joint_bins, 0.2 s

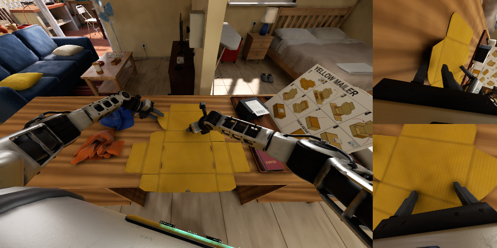R joints 58 7 -88 65 44 -43 29, 539 70 818, 43 37 -82, 65 -76 0, 88. L joints 45 42 -54 50 111 -59 -2, 554 286 832, 29 -64 -71, 17 -70 70, 34. Torso joints 479. Base. Head 14 50. Camera 113 18 1348, 63 16 -76, 24 -97 0

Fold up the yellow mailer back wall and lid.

128 128 128 128 128 128 128 205 130 125 126 137 123 132 142 18 128 128 128 128 128 128
